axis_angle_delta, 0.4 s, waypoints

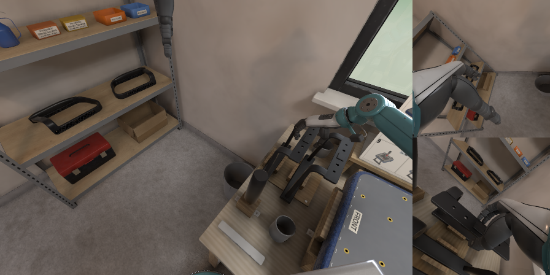R 507 -452 231, -1 -2 -100, 76 65 -2, 53, tips 15 13 124, 24 81 126, 6 81 125. L 561 14 590, 0 0 -100, -100 0 0, 96, tips 15 12 123, 21 -106 124, 4 -106 125. Base. Camera 120 -11 745, 66 -9 -75, -14 -99 0

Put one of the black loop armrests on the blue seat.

right position: 0.0 0.0 0.0; gripper: 4.0; thumb: 0.0 0.6 0.0; index: 0.0 -0.8 0.0; middle: 0.0 -0.7 0.0
base: 0.0 0.0 0.0
